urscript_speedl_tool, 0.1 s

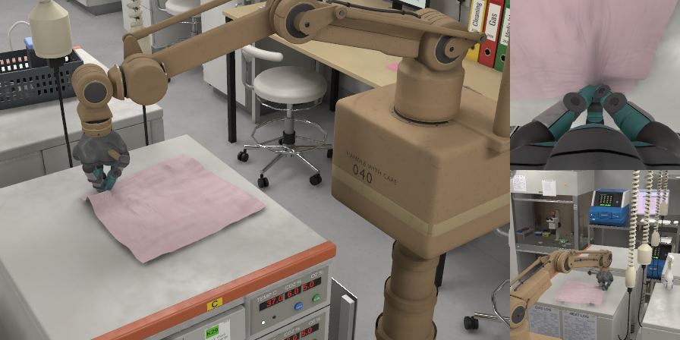R -317 775 1313, 0 100 0, -99 0 -16, 0, tips 0 -7 118, 8 5 119, -8 5 119. Camera 1957, 0 49 87, 100 0 0

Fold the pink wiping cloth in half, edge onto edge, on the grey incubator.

speedl(in_tool([0.013, -0.006, -0.079, 0.00, 0.00, 0.00]), a=5)
rq_move(216)
set_thumb([0.000, 0.000, 0.000])
set_index([0.000, 0.000, 0.000])
set_middle([0.000, 0.000, 0.000])
